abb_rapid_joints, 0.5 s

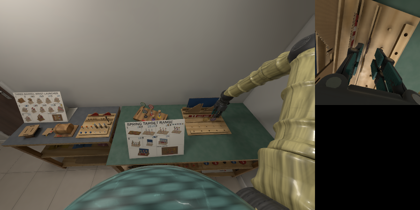R joints 122 37 -4 90 -31 -30 86, 704 -586 916, 0 0 -100, -100 5 0, 30. Torso joints 815. Base. Camera 131 -7 1665, 70 -5 -71, -8 -100 0
MoveAbsJ [121.7,36.9,-3.9,89.7,-31.2,-29.6,86.1], vmax, fine, tool0;
g_MoveTo 30.0;
Set_torso [814.9];
Set_base [0.0,0.0,0.0];

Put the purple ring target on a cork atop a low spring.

MoveAbsJ [119.5,37.9,-2.9,88.2,-31.8,-29.2,85.6], vmax, fine, tool0;
